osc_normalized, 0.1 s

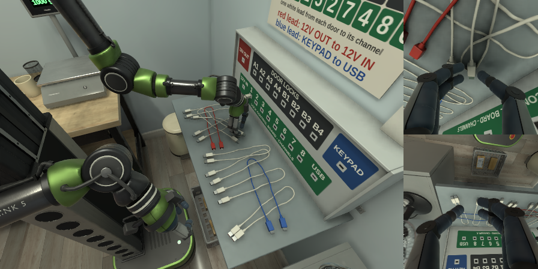R 249 -261 166, 36 8 -93, -21 98 0, 23, tips 0 -21 146, 12 20 147, -12 20 147. L 557 54 38, 7 -16 -98, 84 54 -3, 22, tips 0 20 145, 12 -20 147, -12 -19 147. Base. Camera 267 -428 657, 16 62 -76, 95 -30 -5

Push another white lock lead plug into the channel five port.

[0.000, 0.000, 0.000, 0.000, 0.000, 0.000, 0.63, 0.000, 0.000, 0.000, 0.000, 0.000, 0.000, 0.000, 0.000, 0.000, 0.000, 0.000, 0.000, 0.000, 0.000, 0.000, 0.64, 0.000, 0.000, 0.000, 0.000, 0.000, 0.000, 0.000, 0.000, 0.000, 0.000, 0.000, 0.000]
